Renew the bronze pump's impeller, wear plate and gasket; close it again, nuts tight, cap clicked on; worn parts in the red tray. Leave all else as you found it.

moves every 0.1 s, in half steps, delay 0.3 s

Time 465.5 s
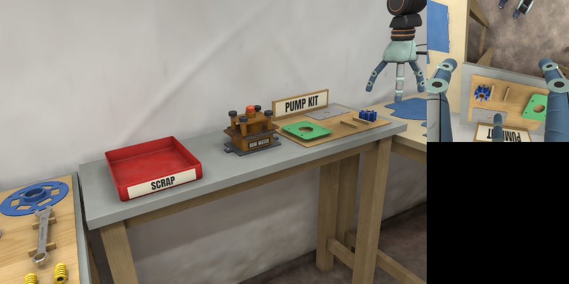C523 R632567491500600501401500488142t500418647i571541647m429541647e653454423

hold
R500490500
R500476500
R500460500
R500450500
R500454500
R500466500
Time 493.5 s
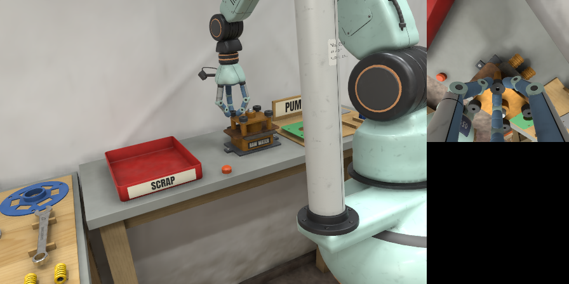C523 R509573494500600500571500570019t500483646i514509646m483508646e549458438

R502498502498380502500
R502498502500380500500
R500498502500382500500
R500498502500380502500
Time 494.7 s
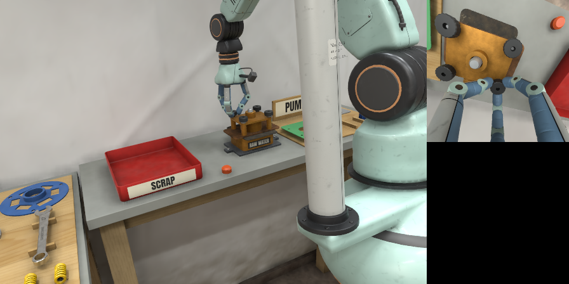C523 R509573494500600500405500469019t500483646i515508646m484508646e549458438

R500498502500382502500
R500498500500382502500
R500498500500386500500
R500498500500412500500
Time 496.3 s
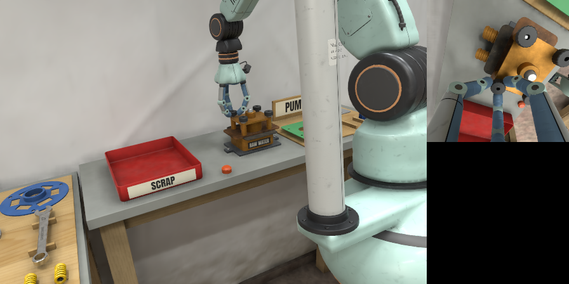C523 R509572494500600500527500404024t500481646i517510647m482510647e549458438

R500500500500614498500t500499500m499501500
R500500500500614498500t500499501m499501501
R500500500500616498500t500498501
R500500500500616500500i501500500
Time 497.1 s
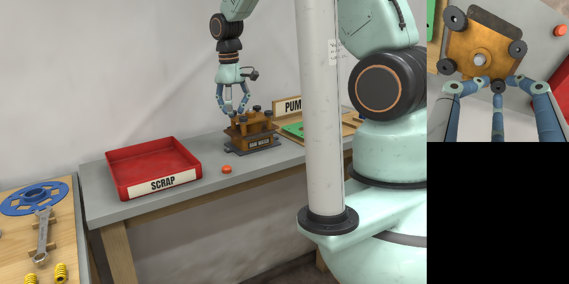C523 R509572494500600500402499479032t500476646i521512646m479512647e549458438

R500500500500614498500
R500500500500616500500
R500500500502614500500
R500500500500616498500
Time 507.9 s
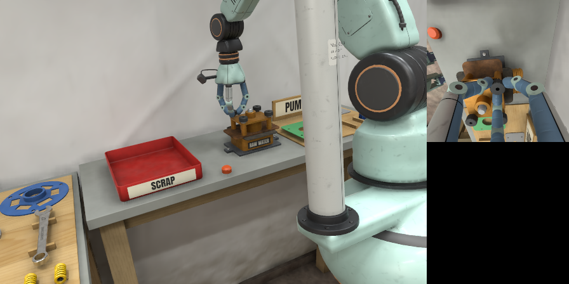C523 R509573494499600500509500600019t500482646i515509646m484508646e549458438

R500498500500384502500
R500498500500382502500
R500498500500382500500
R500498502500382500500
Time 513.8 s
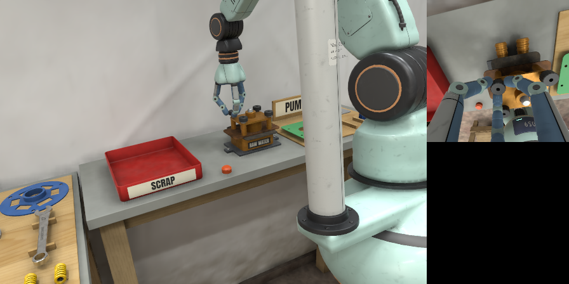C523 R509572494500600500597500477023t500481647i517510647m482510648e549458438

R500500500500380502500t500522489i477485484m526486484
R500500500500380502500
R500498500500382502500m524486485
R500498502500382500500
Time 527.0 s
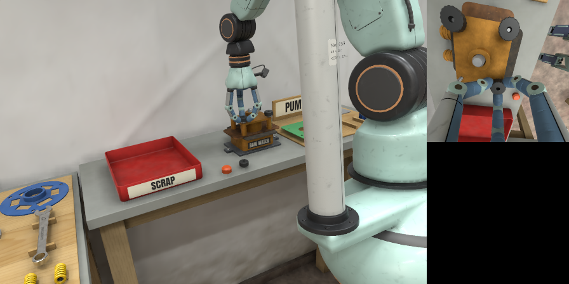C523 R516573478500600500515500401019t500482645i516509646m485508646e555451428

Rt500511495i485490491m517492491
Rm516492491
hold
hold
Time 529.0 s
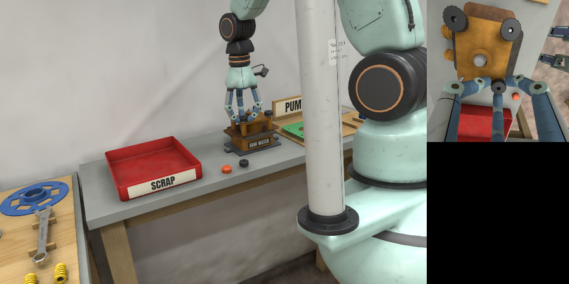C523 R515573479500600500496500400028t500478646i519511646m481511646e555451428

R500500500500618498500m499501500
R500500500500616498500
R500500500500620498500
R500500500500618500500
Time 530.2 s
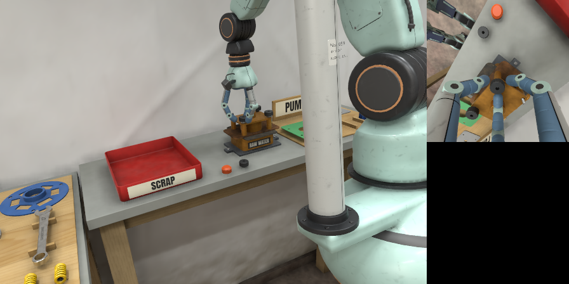C523 R515573478500600500457500590033t500475647i521512646m480512646e555451428

R500500500500618500500
R500500500500618498500
R500500500500618498500
R500500500502618498500
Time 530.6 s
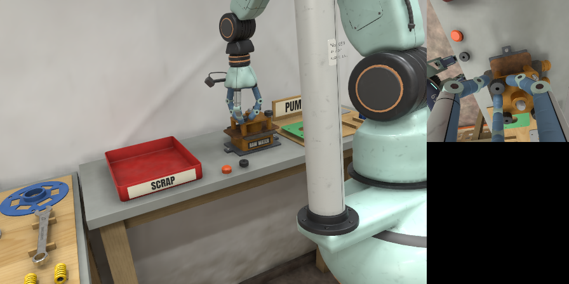C523 R515573479500600500543500590033t500475647i521512646m479512646e555451428

R500500500502618498500
R500500500500616500500
R500500500500604500500
R500500500500572500500
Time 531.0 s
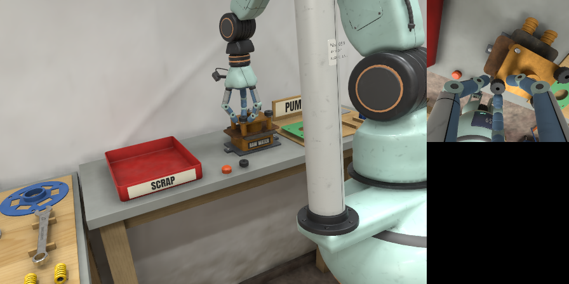C523 R516573479500600500597500524033t500475647i521512646m479512646e555451428

R500500500500544500500
hold
R500500500500504498500
hold
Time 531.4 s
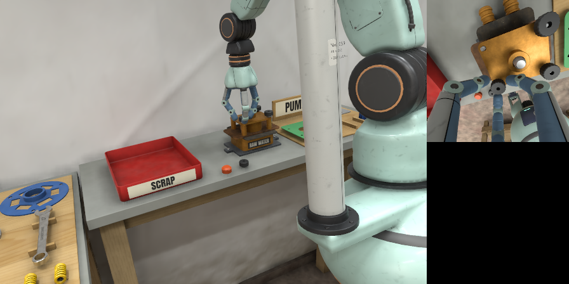C523 R515573479500600500588500453033t500475647i521512646m479512646e555451428

hold
hold
hold
hold
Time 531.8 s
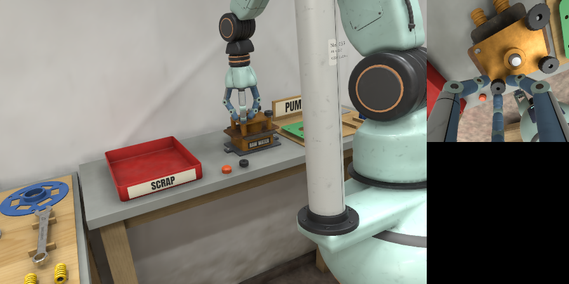C523 R516573479500600500584500446033t500475647i521512646m479512646e555451428

R500502500
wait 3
R500500500500498500500t500505500i496498500m503498500
R500500500500494500500
R500500500500478502500t500506500m504498500
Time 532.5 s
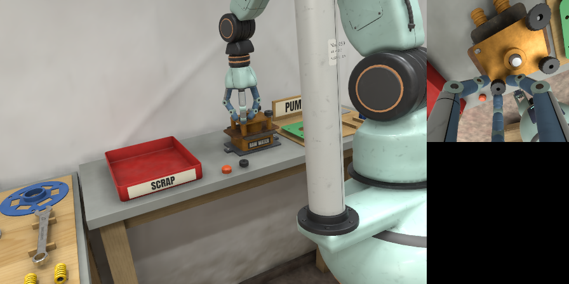C523 R516573479500600500584500446033t500475647i521512646m479512646e555451428

R500500500500456502500t500506500i496498500m504498500
R500500500500424500500t500505500i496498500m504498500
R500500498500396500500t500501499i500499500m501500500
R500500498500384502500t500508496i492494495m510495495
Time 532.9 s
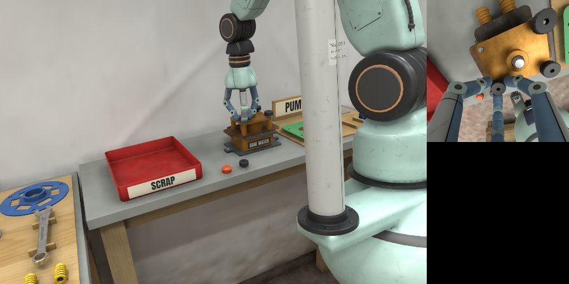C523 R516573479500600500590500456024t500481647i518510646m482511646e555451428

R502500500500382502500t500515492i483489489m518490489
R502500500500380500500t500520489i476486485m524487485
R500500500500378500500i478487486
R500498500498378500500m522488487
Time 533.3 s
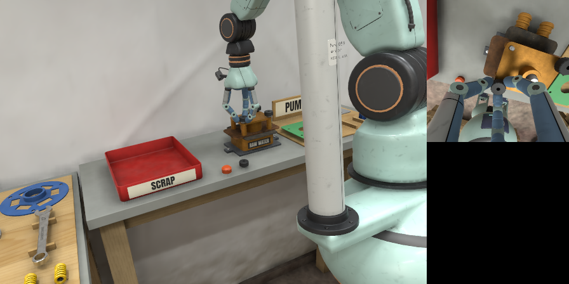C523 R515573478500600500595500531021t500482647i516509646m483509646e555451428

R500498502498380502500
R500498502500382502500
R500498502500382502500
R500498502500380502500
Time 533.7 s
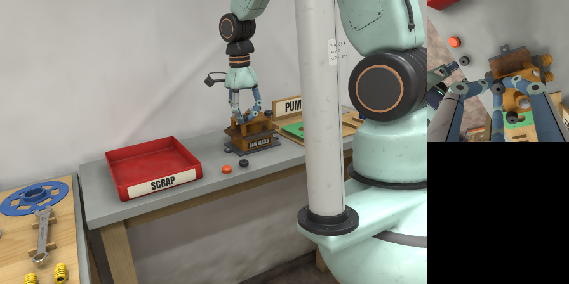C523 R515573478500600500534500594019t500483646i515509645m484509646e555451428

R500498502500380502500
R500498502500380500500
R498498502500382500500
R498498502500378502500
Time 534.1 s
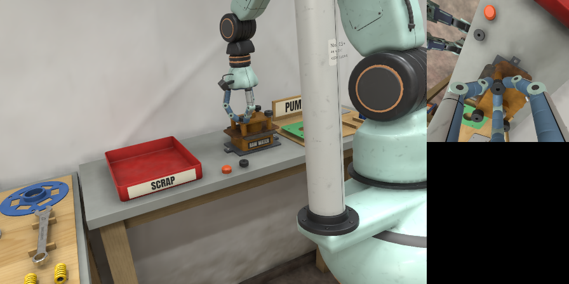C523 R516573478500600500448500586019t500483646i515509645m484509646e555451428

R498498502500380502500
R498498502500380502500
R498498502500380502500
R498498500500380502500
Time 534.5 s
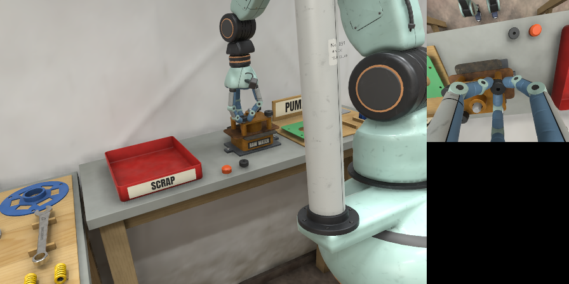C523 R516573478500600500401500513019t500483646i516509645m484509645e555451428

R498498500500382500500
R498498500500380500500
R498498500500380502500
R498498500500380502500
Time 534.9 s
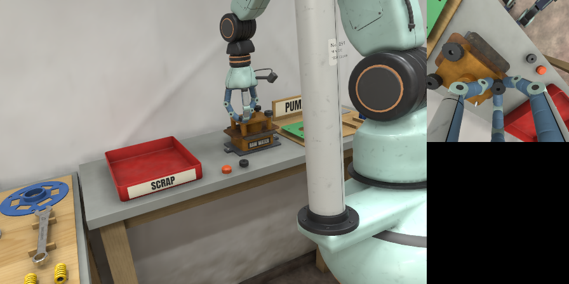C523 R516573478500600500428500431019t500483646i516509645m484509646e555451428

R498498500500384502500
R498498500500406500500
R500498498500436500500
R500498498500466500500t500516492i481490489m518488489
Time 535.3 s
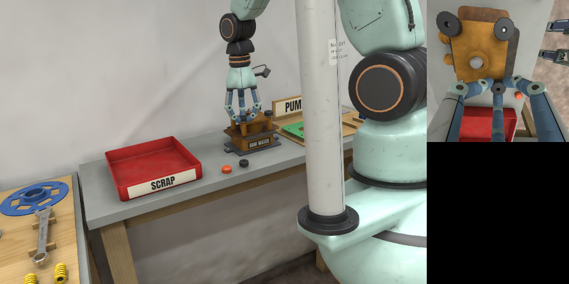C523 R516573479500600500509500400019t500483646i516509646m485509645e555451428

Rt500518491i479489488m520487488
R500498500500498500500t500519490i478488486m521487486
hold
hold
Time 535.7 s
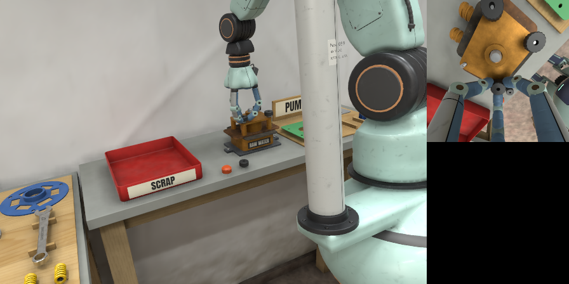C523 R516573479500600500548500412019t500483646i516509646m484509646e555451428

hold
hold
R500498498
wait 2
R500496498500504500500t500510495i488494494m511493494
R500496498500512500500t500501500i499500500m501500500
R500498498500532500500t500498500i502501500m498501500
R500498500500556500500t500496500i503502500m496502500
R500498500500584500500i503503499
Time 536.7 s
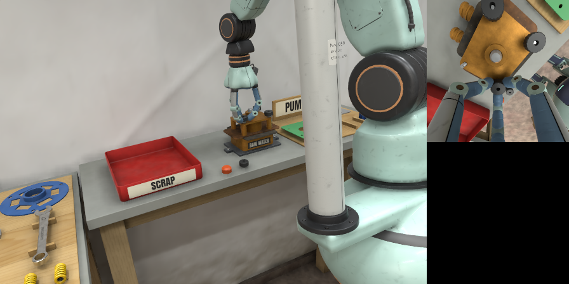C523 R516573479500600500547500412020t500483646i516509646m484509646e555451428

R500500500500608500500m497501500
R500500500500616498500t500497500i501501500
R500500500500616498500i501501501
R500500500500616500500m499501501
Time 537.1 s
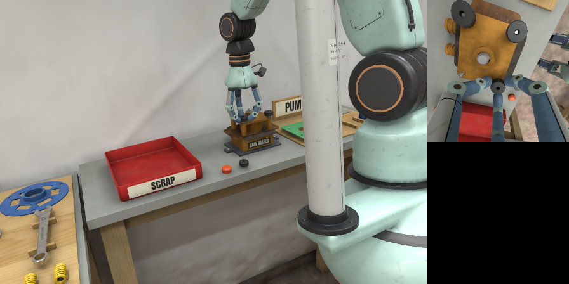C523 R516572478500600500507500400027t500479646i519510646m481511646e555451428

R500500500500616500500t500499500
R500500500500618498500
R498500500500620498500
R498500500500620500500
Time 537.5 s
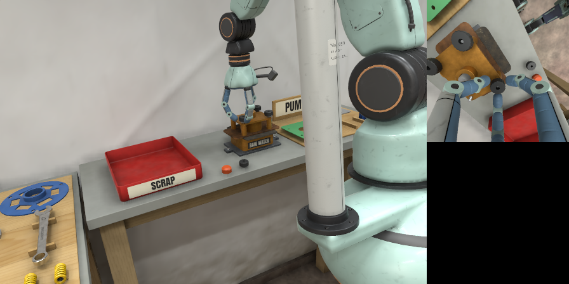C523 R516572478500600500429500430031t500476646i521512646m480511646e555451428

R500500500500618500500
R502500500500616498500
R500500500500618498500
R500500500500618500500
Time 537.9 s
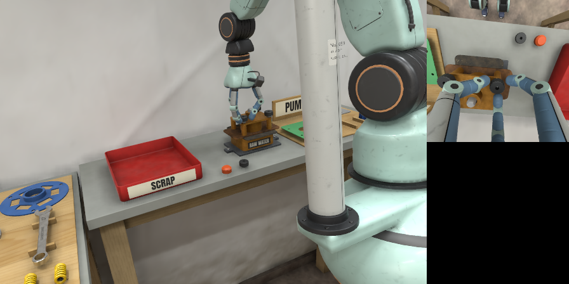C523 R515572478500600500401500512032t500476646i521512646m479512647e555451428

R500500500500620500500
R500500500500618498500
R500500500500616498500
R500500500502616500500
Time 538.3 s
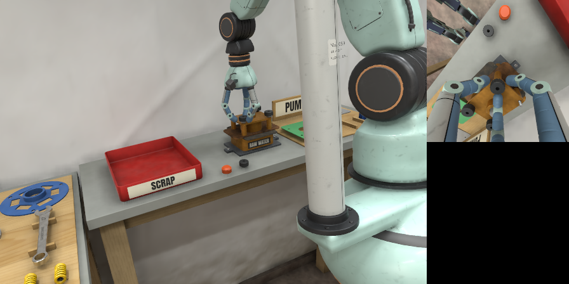C523 R516572478500600500446500584032t500476646i521512646m479512647e555451428

R500500500502618500500
R500500500500620498500
R500500500500618498500
R500500500500618500500
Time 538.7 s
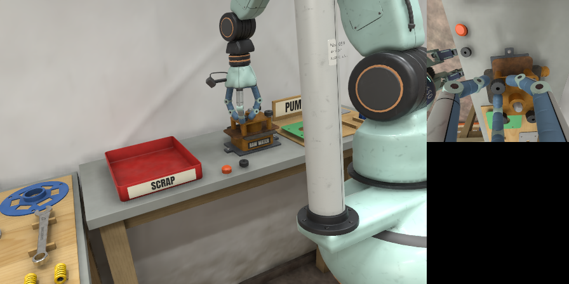C523 R516572478500600500530500595032t500476646i521512646m479512647e555451428

R500500500500616500500
R500500500500616498500
R500500500500614498500
R500500500500590500500
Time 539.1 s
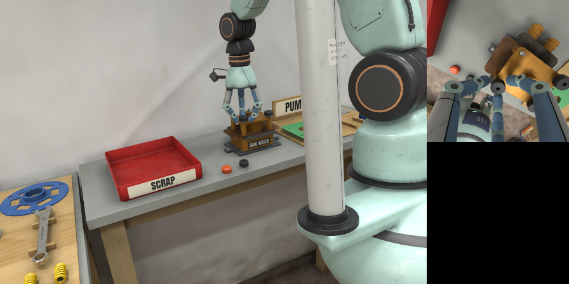C523 R516572478500600500593500536032t500476646i521512646m479512647e555451428

R500500500500558500500
R500500500500528498500
hold
hold
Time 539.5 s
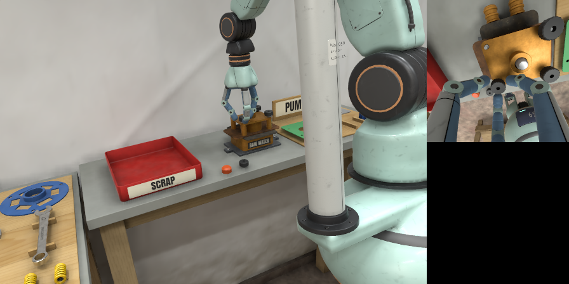C523 R516572478500600500591500459032t500476646i521512646m479512647e555451428

hold
hold
hold
R500502500
hold
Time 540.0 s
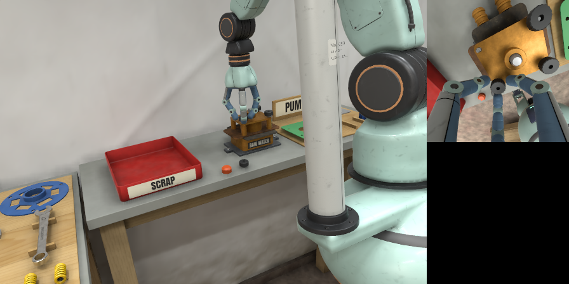C523 R516572478500600500585500448032t500476646i521512646m479512647e555451428

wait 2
Rt500505500i496498500m505497500
R500500500500494502500
R500500500500478502500t500505500i496498500m505497500
R500500500500456500500t500505500i496497500m505497500
R500500500500424500500t500501500i496497500m501500499
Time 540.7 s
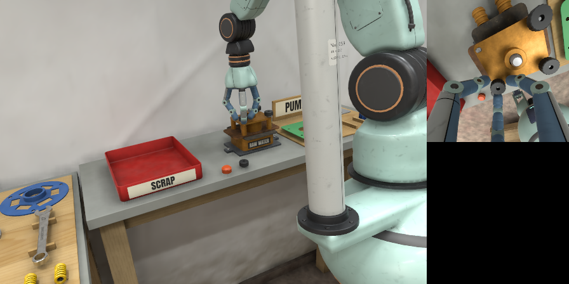C523 R516573478500600500585500448031t500477646i520512647m480512647e555451428

R500500500500396502500t500506497i492495496m510495495
R500500500500382502500t500513493i483490490m519491489
R500500500500382502500t500519490i477486484m526487484
R500498500500382500500
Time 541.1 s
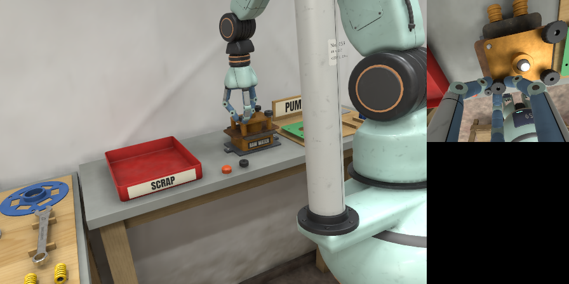C523 R515573478500600500598500479023t500481647i517510647m482509648e555451428

R500498500500380500500i479486486
R500498502500378502500i480486486m525489485
R500498502500380502500
R500498500500382502500
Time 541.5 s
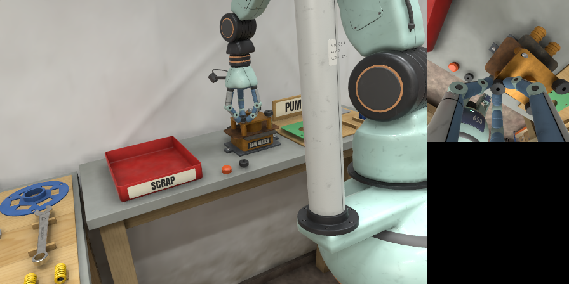C523 R516573478500600500579500562019t500483646i515510646m484508646e555451428

R500498502500380500500
R500498502500382500500
R498498500500382502500
R498498502498380502500
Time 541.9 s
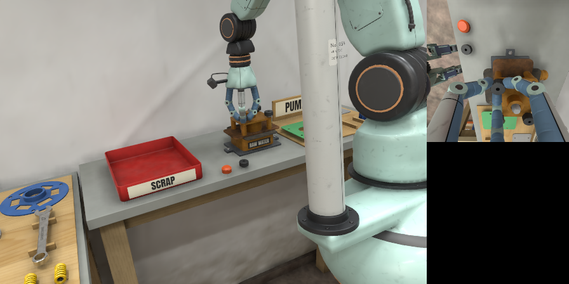C523 R516573478500600500500500600019t500483646i515510646m484508646e555451428

R500498502500380500500
R498498500500380500500
R498498500500380502500
R500498500500380502500i480486486m525490485
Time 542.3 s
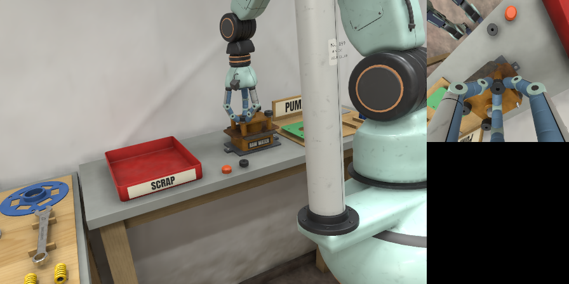C523 R516573478500600500422500562019t500483646i515509646m484507646e555451428

R500498500500380500500
R498498500500380500500
R498498500498380502500
R500498500500380502500
